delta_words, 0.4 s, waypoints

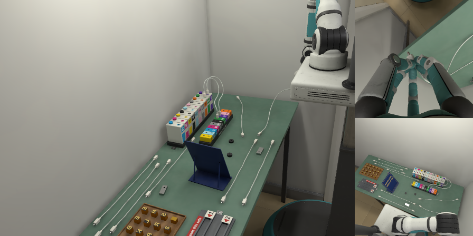R 599 839 1717, -10 98 16, -83 -17 53, 4, tips 0 -8 141, 12 -4 149, 9 7 144, -8 7 143, -12 -4 149. Base. Camera 1775, -5 48 88, 99 10 0

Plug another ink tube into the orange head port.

R left 151 down 3 near 1 tipaway 5 ccw 1 tipleft 18 close 4t500504498i476507484m490491492r510491492l524508484 B500500500
